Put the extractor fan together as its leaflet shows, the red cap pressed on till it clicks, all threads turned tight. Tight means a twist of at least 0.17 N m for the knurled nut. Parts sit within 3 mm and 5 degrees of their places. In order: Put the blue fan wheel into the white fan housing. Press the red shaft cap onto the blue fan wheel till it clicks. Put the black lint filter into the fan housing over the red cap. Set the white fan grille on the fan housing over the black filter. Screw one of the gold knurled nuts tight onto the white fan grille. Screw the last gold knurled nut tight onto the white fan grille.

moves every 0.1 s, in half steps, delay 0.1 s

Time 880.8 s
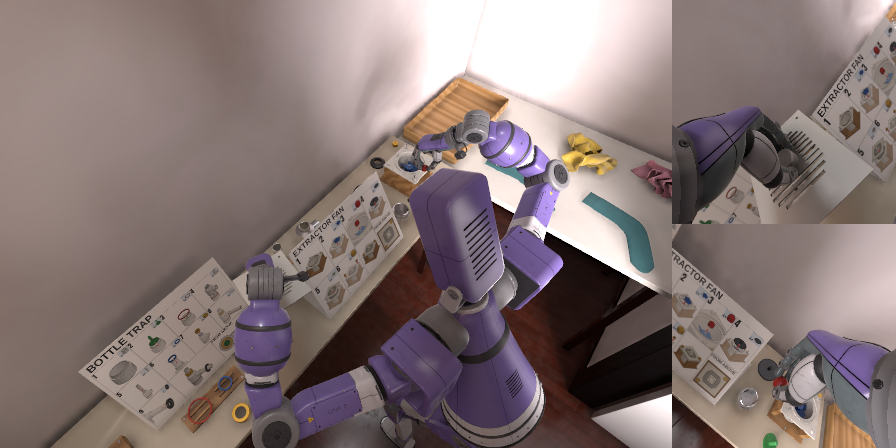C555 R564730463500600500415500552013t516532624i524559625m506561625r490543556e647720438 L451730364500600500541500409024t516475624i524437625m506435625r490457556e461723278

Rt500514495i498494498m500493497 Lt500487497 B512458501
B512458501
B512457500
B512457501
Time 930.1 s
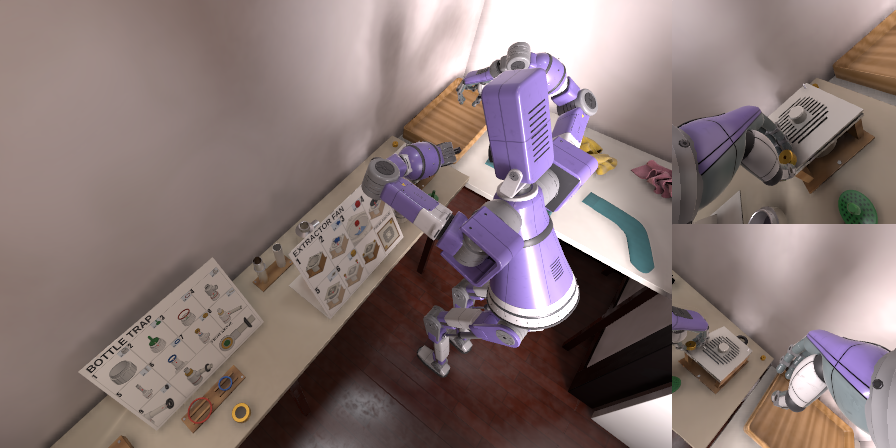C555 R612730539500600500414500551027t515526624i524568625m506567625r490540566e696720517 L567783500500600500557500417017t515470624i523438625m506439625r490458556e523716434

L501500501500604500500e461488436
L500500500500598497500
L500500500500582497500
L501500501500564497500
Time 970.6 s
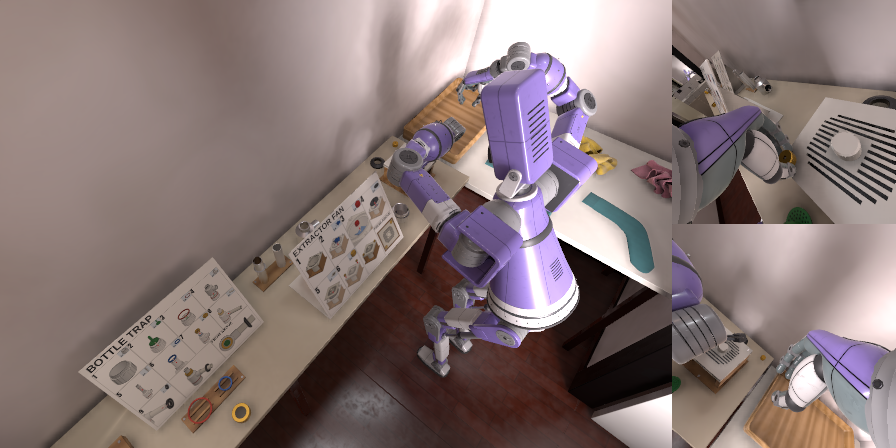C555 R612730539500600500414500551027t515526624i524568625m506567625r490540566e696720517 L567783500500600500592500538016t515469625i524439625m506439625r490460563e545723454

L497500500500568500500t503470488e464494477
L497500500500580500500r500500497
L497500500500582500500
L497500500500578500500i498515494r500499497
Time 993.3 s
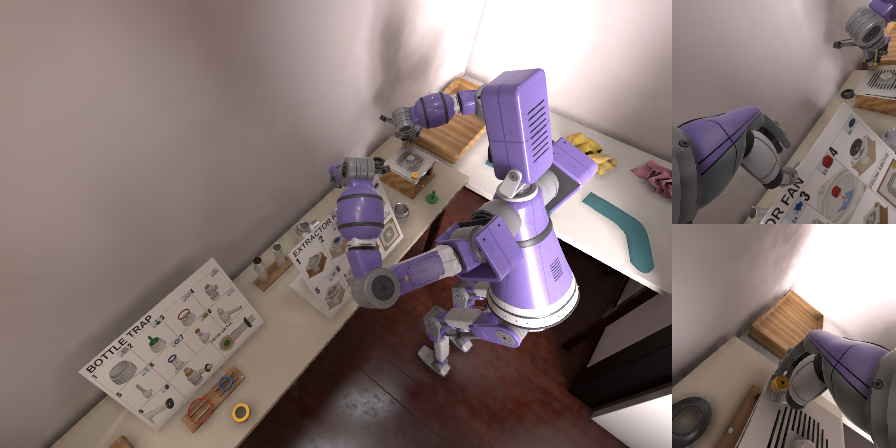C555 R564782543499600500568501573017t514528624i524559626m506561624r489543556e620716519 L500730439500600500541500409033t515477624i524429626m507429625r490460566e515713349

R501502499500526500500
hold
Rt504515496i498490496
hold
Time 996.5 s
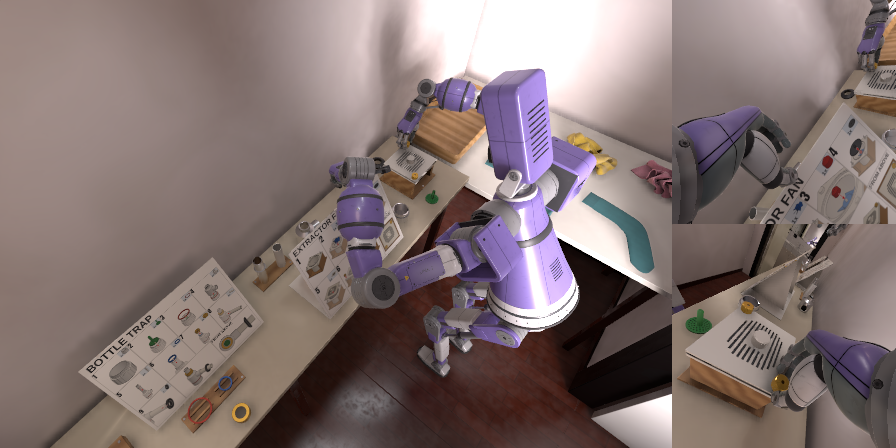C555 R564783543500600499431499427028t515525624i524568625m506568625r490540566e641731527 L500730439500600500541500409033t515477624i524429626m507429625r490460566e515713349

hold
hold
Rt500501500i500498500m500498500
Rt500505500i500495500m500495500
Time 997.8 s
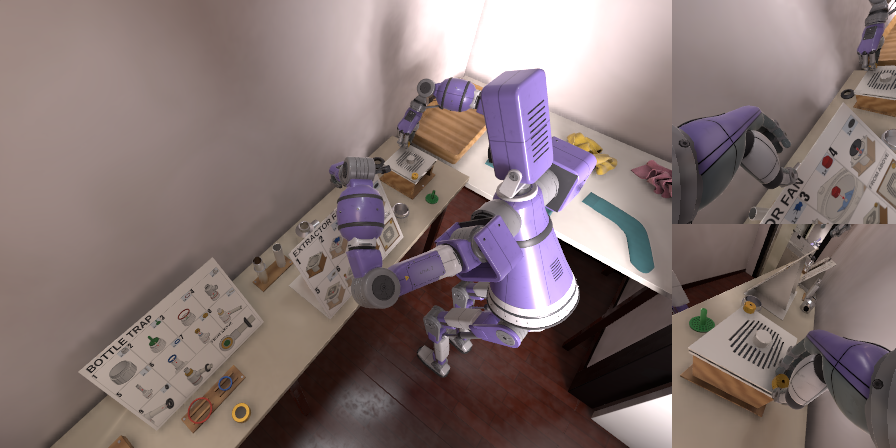C555 R564783543500600500432500427018t515529624i524562625m506563625r490540563e640731527 L500730439500600500541500409033t515477624i524429626m507429625r490460566e515713349

R500500500500564500500t500510498e568488509
R500500500500580500500r500500497
R501500501500586500500t501511497i499494498m500495498
R500500503500586503500t502513497m500494498r500501497
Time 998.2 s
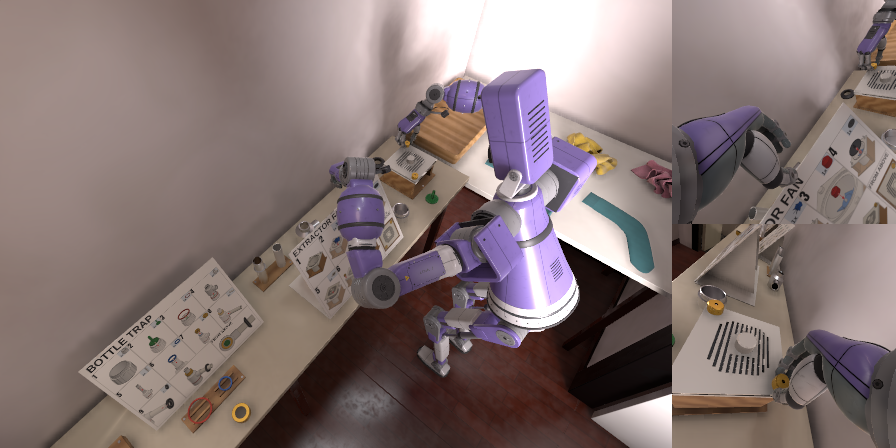C555 R564783543501600500406501467018t514530624i524562625m506563625r490540560e652728528 L500730439500600500541500409033t515477624i524429626m507429625r490460566e515713349

R500500503500584503500t502514496i498493498m500493498e537462499
R500500500499584501500t502514496r500501498
R500500500500582500500r500501498
R499502501500584500500e492492500
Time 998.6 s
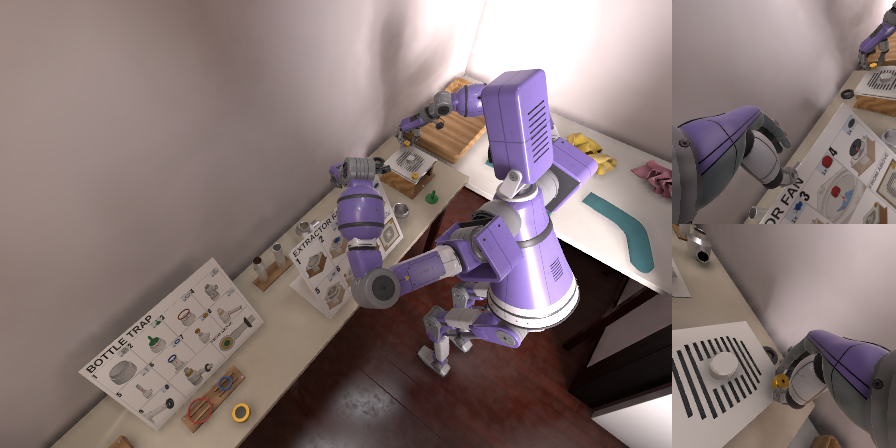C555 R564783543500600500403500525017t514530624i524562626m507562625r490542557e660722528 L500730439500600500541500409033t515477624i524429626m507429625r490460566e515713349

R500502503500590500500
R500502503500598500500
R500500503500602500500
R501500501500606500500e422496495
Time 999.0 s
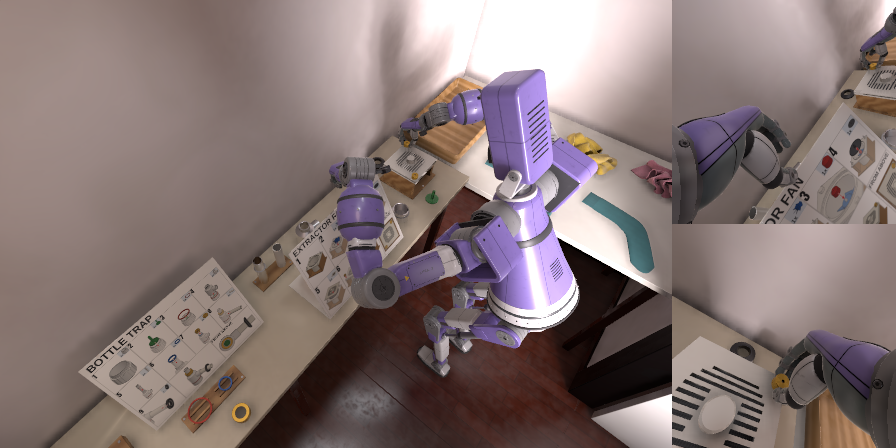C555 R564783543500600500437500578017t515530624i524562626m507562625r490542556e656721528 L500730439500600500541500409033t515477624i524429626m507429625r490460566e515713349

R501502501500606500500
R501500501500606500500
R501500501500606500500e409508480
R501502501501598499500
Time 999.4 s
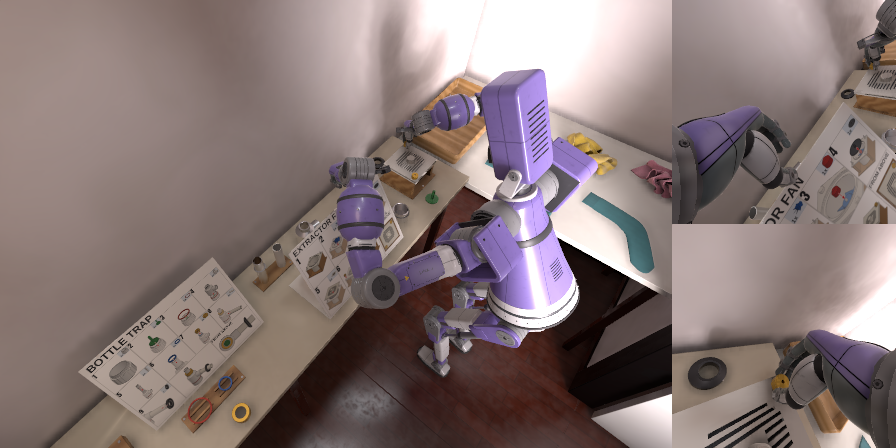C555 R564783543499600500507501600017t515530624i524562626m507562625r490542556e640721527 L500730439500600500541500409033t515477624i524429626m507429625r490460566e515713349

R501502501500588497500e423506474
R503502500499572499500e440496476
R503500500500556500500e451484479
R503500500501536499500e468484484
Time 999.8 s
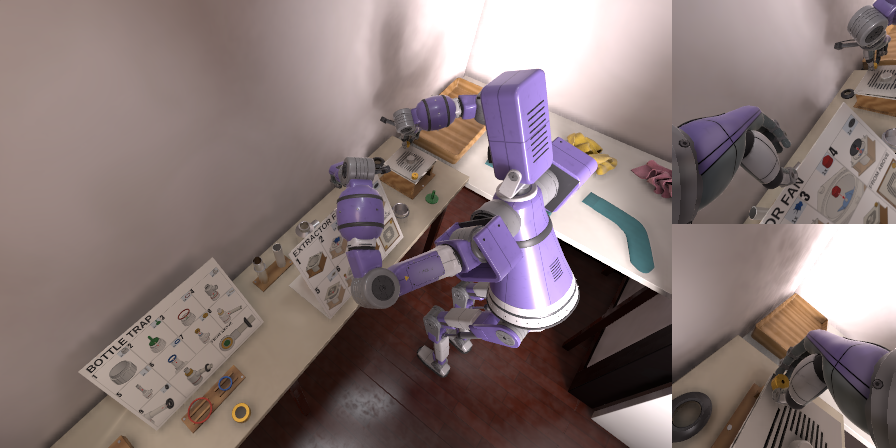C555 R564783543499600500561501579017t515529624i524561625m507562625r490542556e624722522 L500730439500600500541500409033t515477624i524429626m507429625r490460566e515713349

hold
R501500501500504500500
hold
hold
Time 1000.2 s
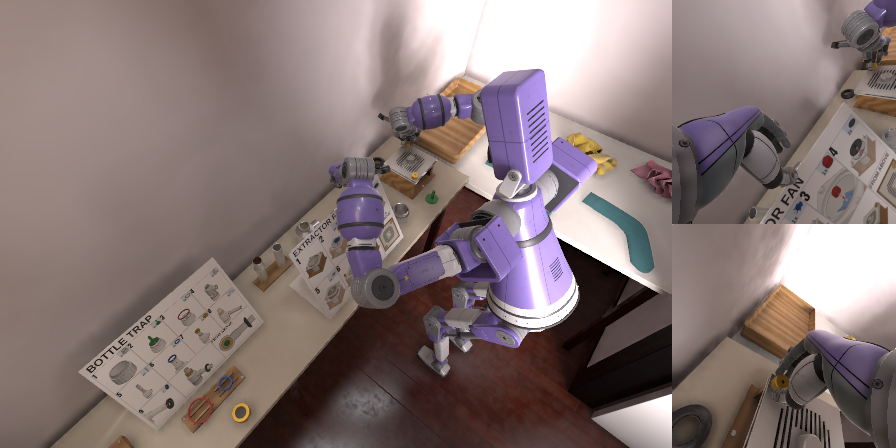C555 R564783543500600500571500571017t515529624i524561625m507562625r490542556e620720520 L500730439500600500541500409033t515477624i524429626m507429625r490460566e515713349

Rt501507498i500497499m500497499
R501500501500494500500t500501500i500500501m500499500
R501500501500476500500t500499500i500501500m500501500
R500500500500454500500t500499500i500502500m500502500e529484513
R500502500500432500500t500499500i500503500m500503500
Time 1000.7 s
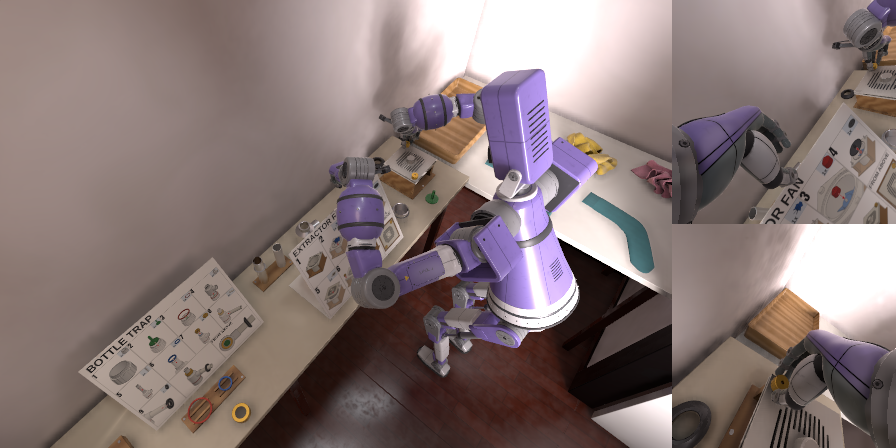C555 R564783543500600501563500578020t515527625i524562626m507562626r490542556e621720520 L500730439500600500541500409033t515477624i524429626m507429625r490460566e515713349

R500500500500416500500t499498500i500503500m500503500
R501500501499406499500t499497500i500503500m500504500e579484524 L500500500
R500498500499400501500
R500500500499398501500t500500499i500503500m500503500r500499504e593490518
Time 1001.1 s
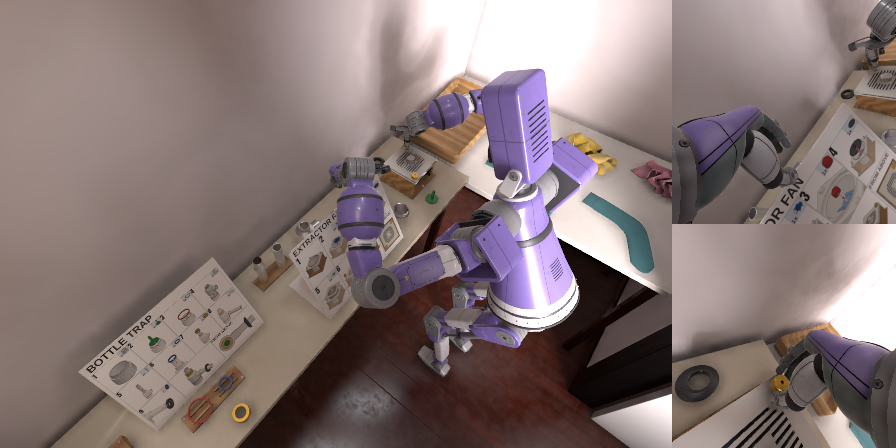C555 R564783544500600500508500600027t515524625i524566626m507567626r490542556e633716525 L500730439500600500541500409033t515477624i524429626m507429625r490460566e515713349

R500500500499394501500t500501500r500499505
R499500499500394500500r500499505
R499500499499398501500r500499506e572508505
R500500500499404501500r500499505
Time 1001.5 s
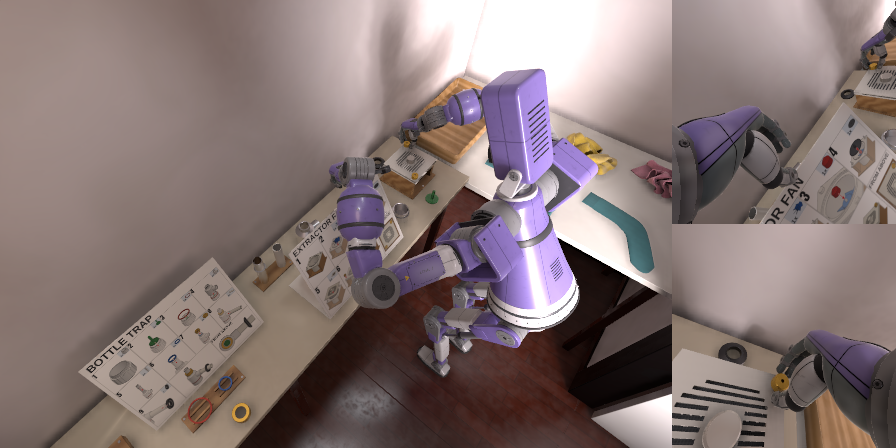C555 R564783543501600500438501578029t515525625i524568626m507569626r490541561e651716528 L500730439500600500541500409033t515477624i524429626m507429625r490460566e515713349

R499498501499414501500e534496499
R499498501500420503500
R497498503500424503500r500500501
R497500503499426501500
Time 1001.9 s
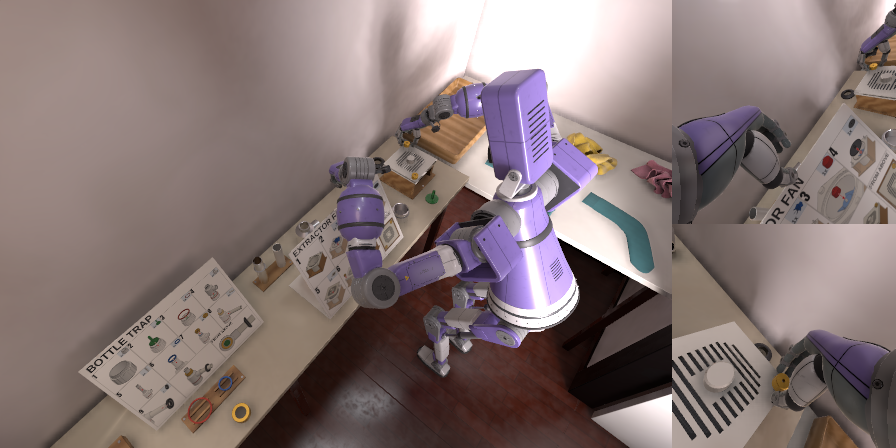C555 R564783543501600500404500529029t515525625i524568626m507569626r490540565e659716528 L500730439500600500541500409033t515477624i524429626m507429625r490460566e515713349

R497498503499422501500e485560505
R500500500500414500500e470570502
R501502499500412500500
R499500499500414500500
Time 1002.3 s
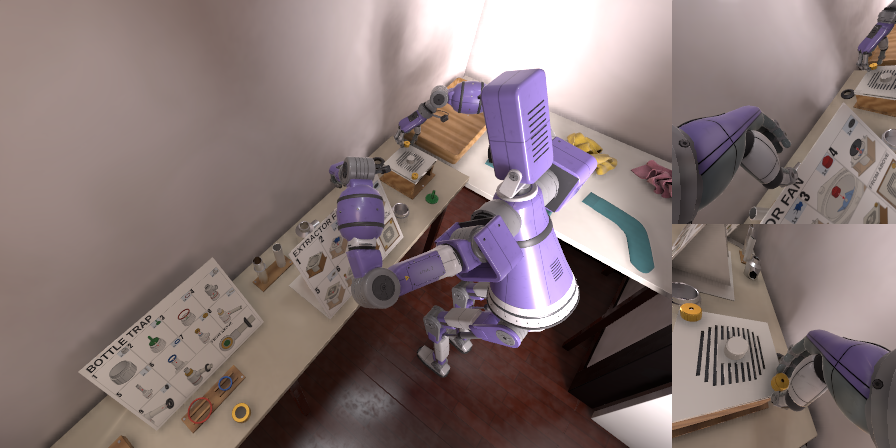C555 R564783543500600500404500472029t515525625i524568626m507569626r490540566e657726528 L500730439500600500541500409033t515477624i524429626m507429625r490460566e515713349

R499500499500424500500
R499500499500440500500
R500500500500462500500
R500502500501482499500
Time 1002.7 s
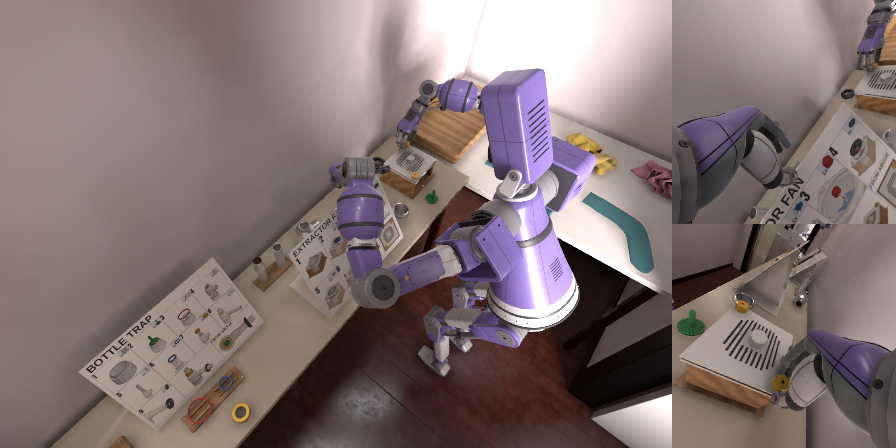C555 R564783543500600499428499431029t515525625i524568626m507569626r490540566e644731527 L500730439500600500541500409033t515477624i524429626m507429625r490460566e515713349

R500500500501494499500
R500500500
hold
Rt500506500i500493500m500494500
hold
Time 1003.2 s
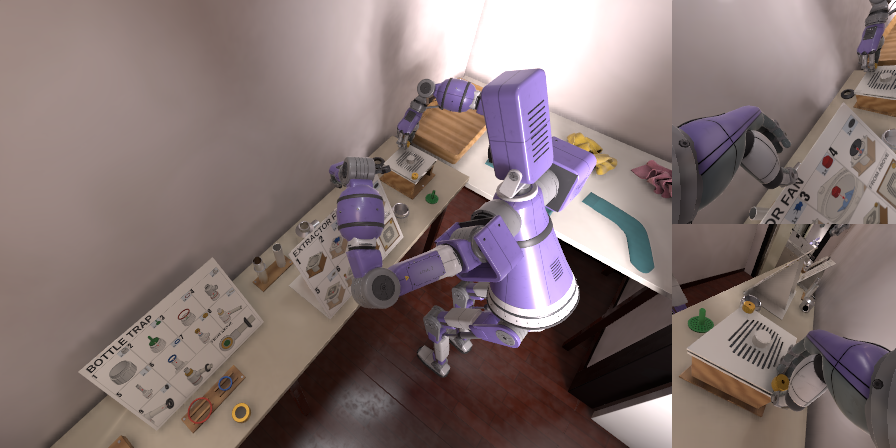C555 R564783543500600500431500427029t515525625i524568626m507569626r490540566e641731527 L500730439500600500541500409033t515477624i524429626m507429625r490460566e515713349

Rt500506500i500493500m500494500
Rt500500499i500493500m500494500
Rt501506499i499496499m499497499
Rt501512497i499494498m499496498r500500498
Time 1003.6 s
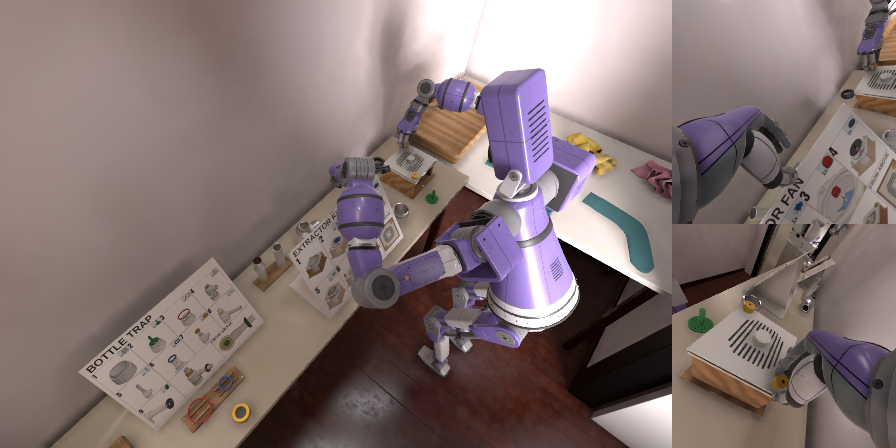C555 R564783543500600500431500427019t515528625i524562627m507563626r490540566e641731527 L500730439500600500541500409033t515477624i524429626m507429625r490460566e516713349

Rt502518495i498493497m499494497r500500497
Rm500494497r500500497
R500500500500510500500i498491497m500493497r500500497
R500500500500530500500i498490497r500500497
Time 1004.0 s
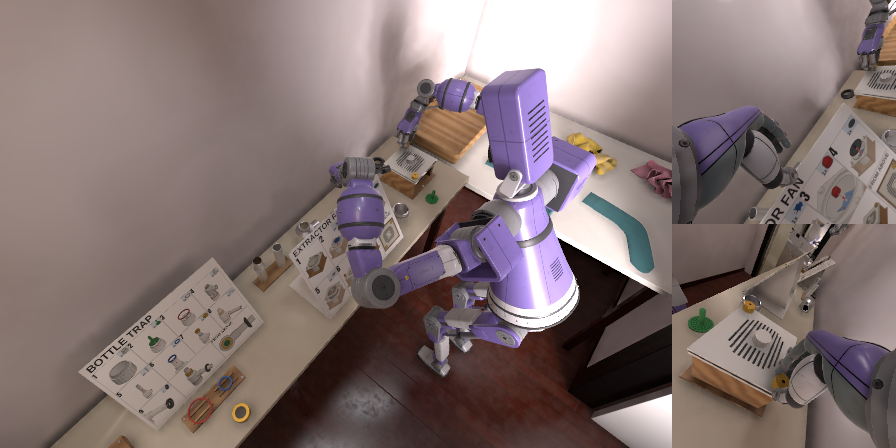C555 R564783543500600500431500427017t515530624i524562626m506562626r490540563e641731527 L500730439500600500541500409033t515477624i524429626m507429625r490460566e516713349

R499500501500554500500t501516496r500500497e558488508
R500500503500574500500
R500500503501584501500r500501497
R500500503500586503500
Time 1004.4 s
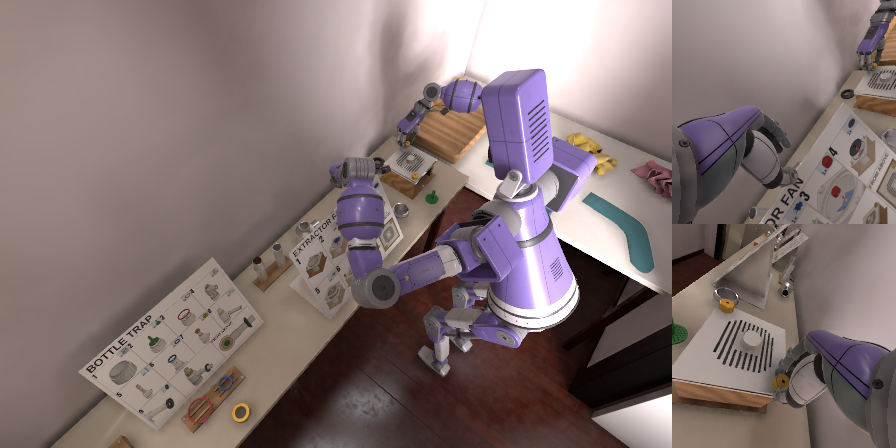C555 R564783543501600500411501455017t514530625i524561626m506562625r490540560e651729528 L500730439500600500541500409033t515477624i524429626m507429625r490460566e515713349

R500500503500584503500e541466500
R500500503499584501500r500501498
R501500501500582500500
R501500501500582500500
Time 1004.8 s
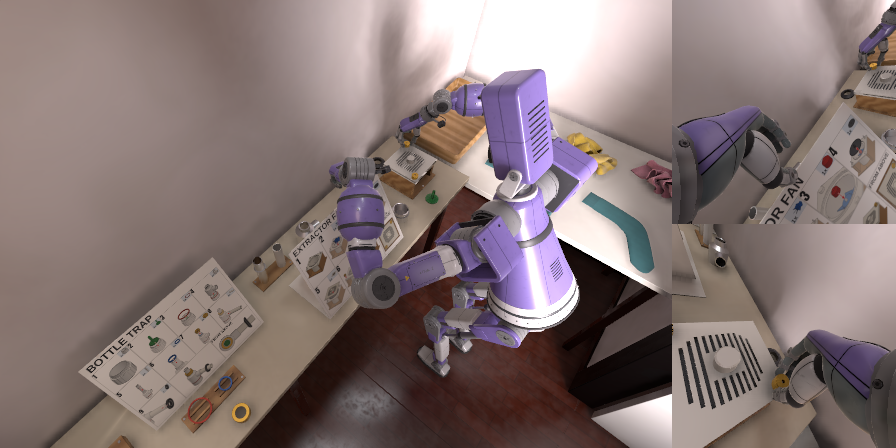C555 R564783543500600500401500514017t514530625i524561626m506562625r490541557e660723528 L500730439500600500541500409033t515477624i524429626m507429625r490460566e515713349

R500500503500588500500t502516495r500501499
R500500503500594500500
R500500503500602500500
R500500503500606500500
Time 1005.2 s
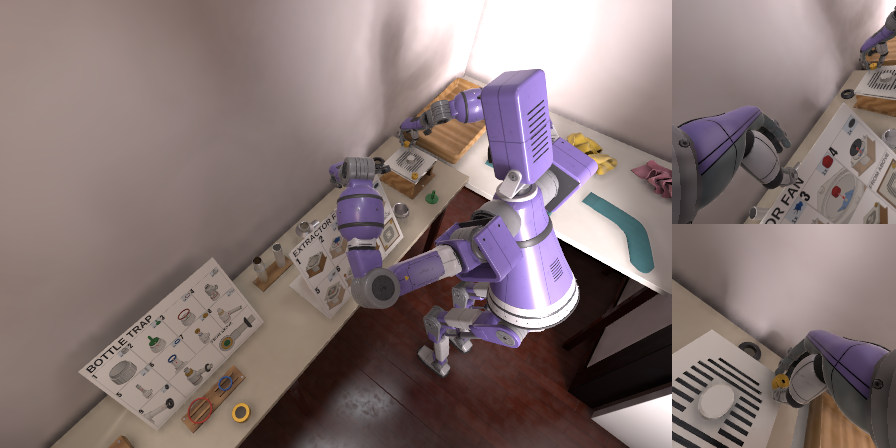C555 R564783543500600499426501568017t514530625i524561626m506562625r490543556e657721528 L500730439500600500541500409033t515477624i524429626m507429625r490460566e515713349

R500500503500606500500e416500493
R503500503501606499500
R503500503501606499500
R501500501501602499500e414510477
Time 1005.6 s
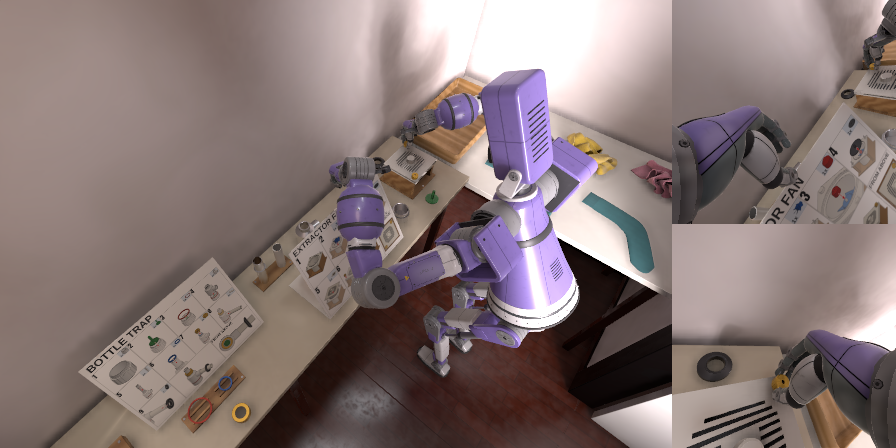C555 R564783543499600499493501600017t514529625i524561626m506561625r490543555e641722527 L500730439500600500541500409033t515477624i524429626m507429625r490460566e515713349

R503500500501592499500
R503500500501580499500e431494474
R503500500500562500500e445476476
R503500500500544500500e458472480
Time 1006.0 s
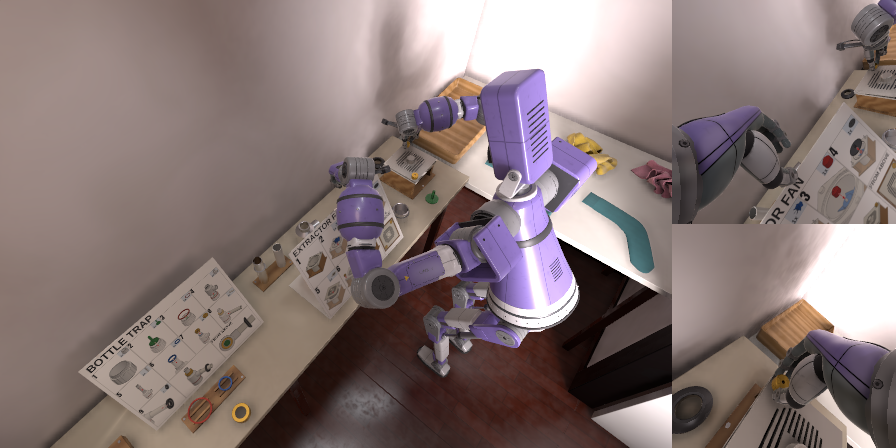C555 R564783543499600500556500583017t514529625i524560626m506561625r490543555e625723522 L500730439500600500541500409033t515477624i524429626m507429625r490460566e515713349

R503500500500526500500
hold
hold
Rt502512497i499494498m500496499
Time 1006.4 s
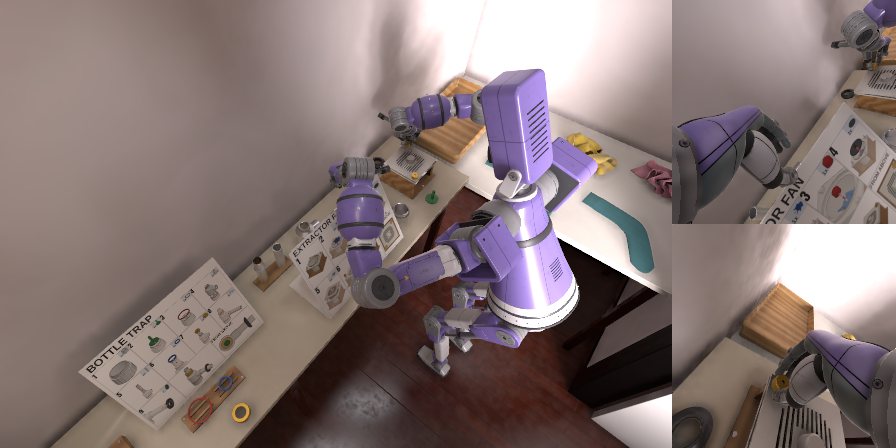C555 R564783543499600501572500569017t514529625i524560626m506561625r490543555e619720519 L500730439500600500541500409033t515477624i524429626m507429625r490460566e515713349

R501500501499494499500t501503499i500498499m500499499
R501500501499476499500t500499500i500501500m500501500
R501500501500454500500t500499500i500502500m500501500
R500500500500432500500t500499500i500502500m500502500e552482521
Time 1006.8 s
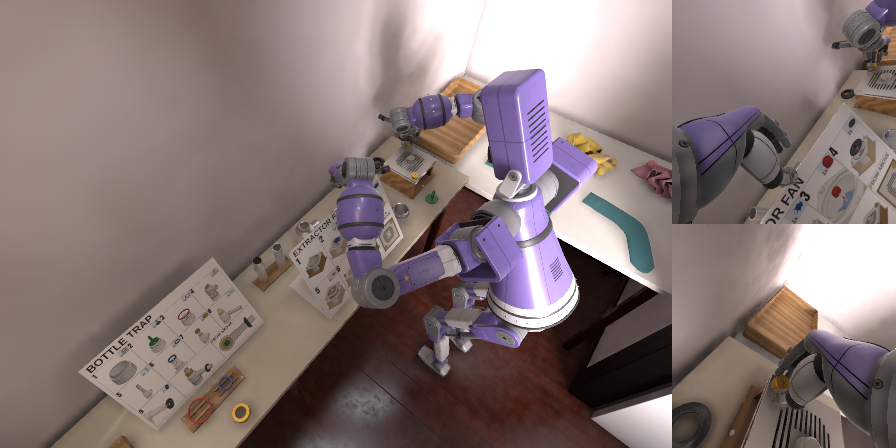C555 R564783543500600500565500576020t514527625i524561626m506562625r490543555e620720520 L500730439500600500541500409033t515477624i524429626m507429625r490460566e515713349

R500500500500416500500t499499500i500503500m500503500
R500500500500404500500t499496500i500507500m500506500r500499502e579478524
R500500500499398501500t500497499r500499505
R500500497499396501500t501499499m500503500r500498508
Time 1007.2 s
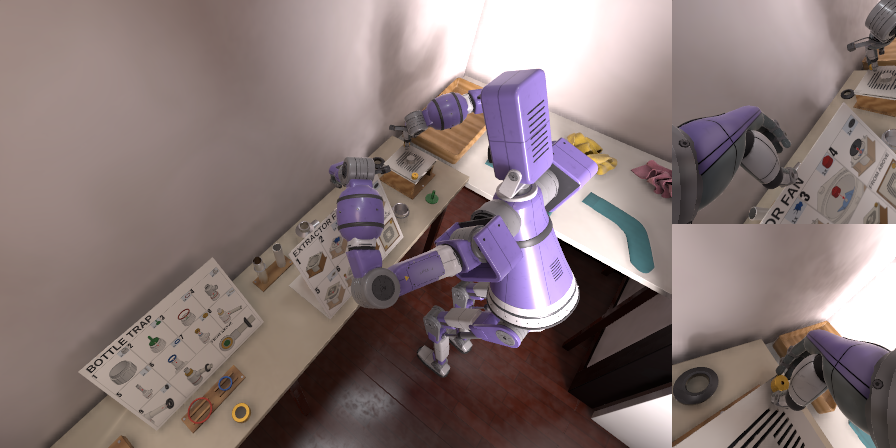C555 R564783544500600500510500599028t514524625i524567626m506567625r490542557e633716524 L500730439500600500541500409033t515477624i524429626m507429625r490460566e515713349

R499500499499394501500t501502500i500501500e591496514
R499500499500394500500r500499505
R499498499500396500500
R500500497499404501500t500501500r500500502
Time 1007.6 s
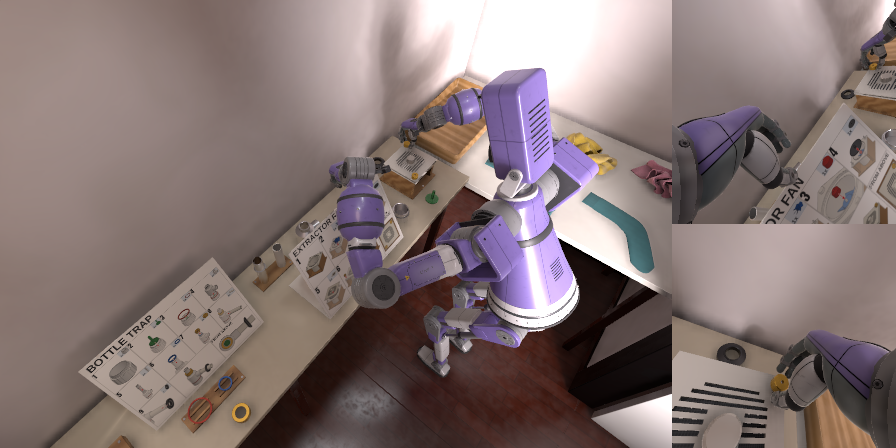C555 R564783543501600500441501581029t515525625i524569626m506568625r490540565e650715527 L500730439500600500541500409033t515477624i524429626m507429625r490460566e516713349

R500498500497408503500e544502500
R499498501499414504500
R497496503500422503500
R497498500500426503500
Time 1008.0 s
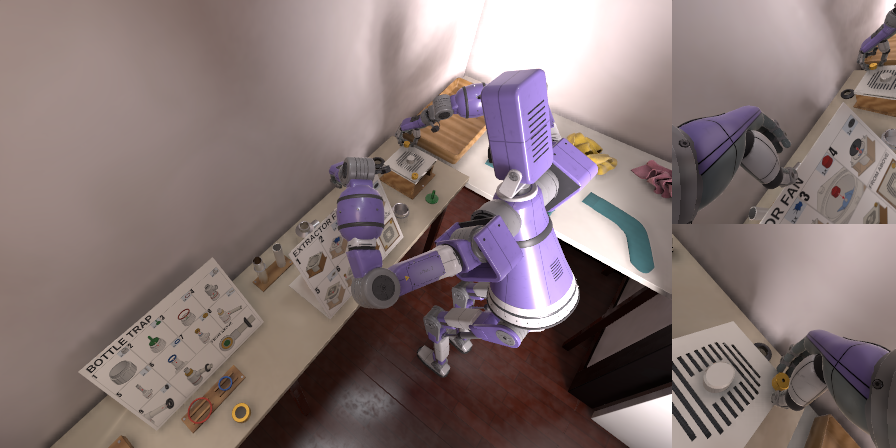C555 R564783543501600500405501530028t515525625i524569626m506568625r490540566e659716528 L500730439500600500541500409033t515477624i524429626m507429625r490460566e515713349

R497500500499420501500e492560503
R500502500500414500500
R500502500500414500500
R499498499500418503500
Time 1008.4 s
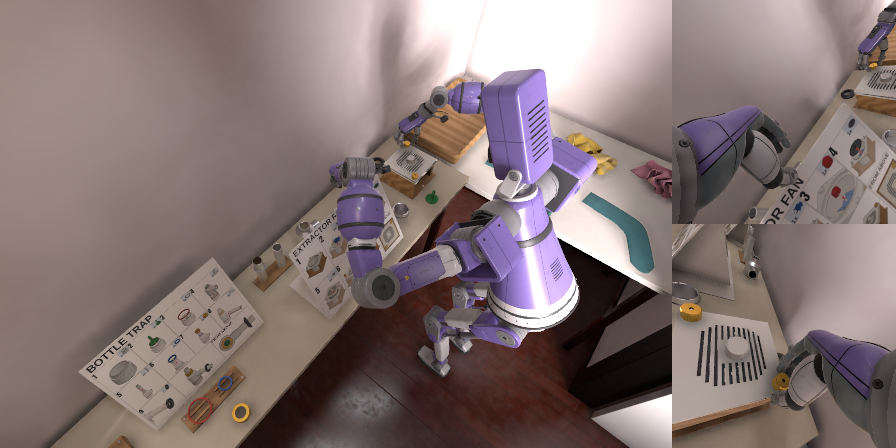C555 R564783543501600500404501474028t515525625i524569626m506568625r490540566e657726528 L500730439500600500541500409033t515477624i524429626m507429625r490460566e515713349

R499500499500426500500
R500500500500442500500
R500500500500462500500
R500500500501480499500
